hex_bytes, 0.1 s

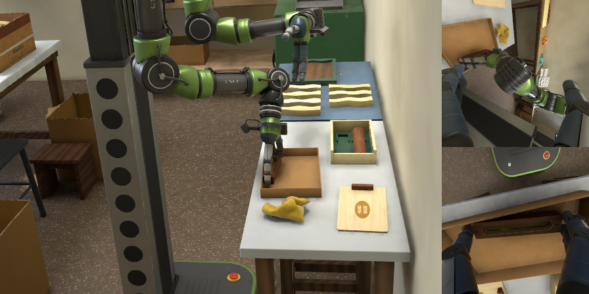R 86 799 1585, 0 100 1, 25 -1 97, 126, tips 0 -77 144, 12 78 144, -12 78 144. L 161 526 1704, -31 50 -81, -24 -86 -44, 126, tips 0 85 139, 12 -84 141, -12 -84 140. Base. Camera 826, -3 42 91, 100 7 0

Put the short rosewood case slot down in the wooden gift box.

80080080080080080009280084A8238007F07FF8007CA81A800800800800800800000800800800800800800800800800800800800
